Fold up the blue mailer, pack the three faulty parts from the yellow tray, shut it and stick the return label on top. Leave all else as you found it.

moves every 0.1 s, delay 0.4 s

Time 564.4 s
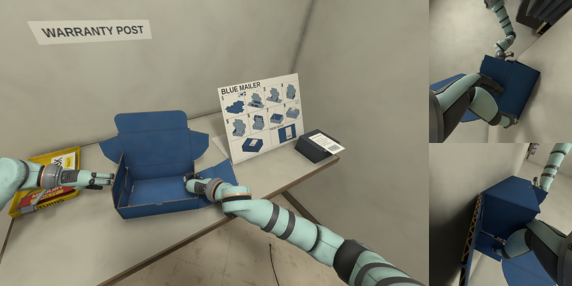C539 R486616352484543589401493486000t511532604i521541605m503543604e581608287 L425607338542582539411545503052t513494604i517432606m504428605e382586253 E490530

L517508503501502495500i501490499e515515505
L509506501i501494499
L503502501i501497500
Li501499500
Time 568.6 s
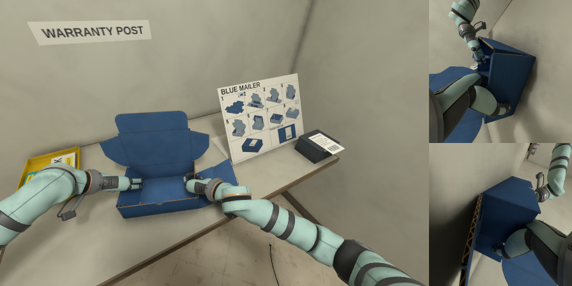C539 R486616352484543589401493486000t511532604i521541605m503543604e580608287 L432618343491582557401500483029t513470605i518427605m503431606e383589252 E490530

R501505504 Lt505469481i499523495
Lt505470481i499521494m501511497
Lt505470481
Lt505470482i500518495m500509498
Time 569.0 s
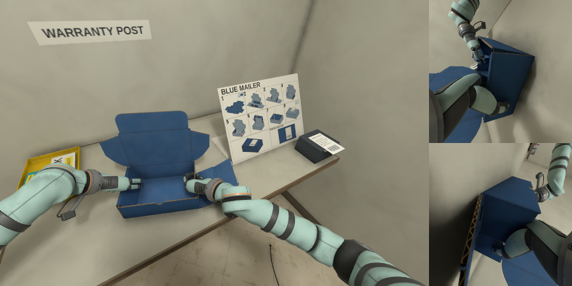C539 R486616352484543589401493486000t511532604i521541605m503543604e581608287 L432618343490582557401500483015t513465602i518436605m503438604e383589252 E490530

Lt505470482m500508498
Lm500507498
Li500514496
hold
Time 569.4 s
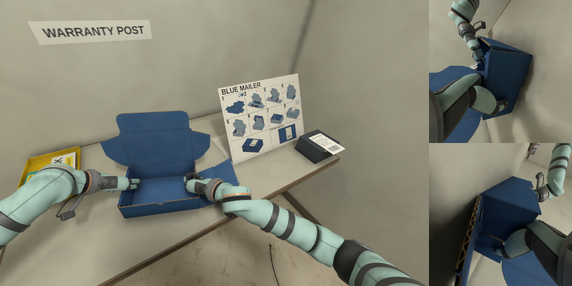C539 R486616352484543589401493486000t512532604i522541605m503543604e581608287 L432618343490582557401500483004t513460601i517444603m504443603e383589251 E490530

hold
Li499514495
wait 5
L503503500t503479488i500510497m500505499
L502507500t502486493i500505499m499502500
L501509499t501490496i500502500m499501501
L500512500t502493498i501500500m500500501
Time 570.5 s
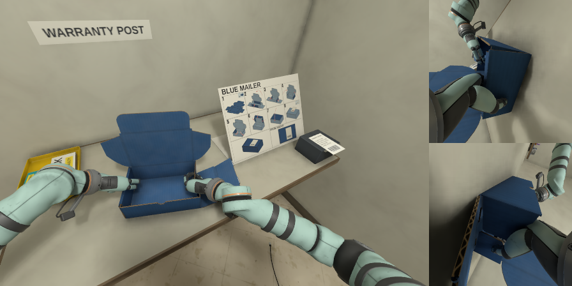C539 R486616352485543589401493486000t512532604i522541605m503543604e581608287 L432618343490582557401500483004t513460602i517444604m504443603e383589251 E490530

L500512501t504495499i501500500
L500512501t504495498m501500500
L500513501t503496498i499500500
L499513501t503494498i499502500m500502499
